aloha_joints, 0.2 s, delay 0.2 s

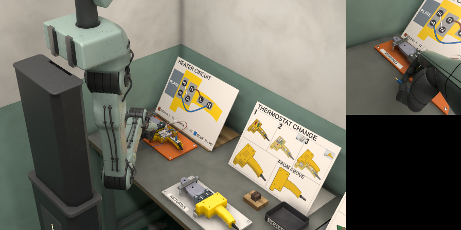R joints -40 -3 103 -2 -64 28, 440 334 44, -13 22 -97, 95 29 -6, 0, tips 24 45 129, 25 65 130, 8 54 76, -14 52 67. Torso joints 739. Camera -674 -1139 1396, 56 62 -55, 74 -67 -1
[-0.694, -0.048, 1.800, -0.036, -1.125, 0.490, 0.00, 0.024, 0.045, 0.129, 0.025, 0.065, 0.130, 0.008, 0.054, 0.076, -0.014, 0.052, 0.067, 0.739]

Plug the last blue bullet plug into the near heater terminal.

[-0.644, -0.112, 1.705, 0.160, -0.924, 0.457, 0.00, 0.026, 0.060, 0.120, 0.029, 0.049, 0.119, 0.008, 0.054, 0.076, -0.014, 0.052, 0.067, 0.739]
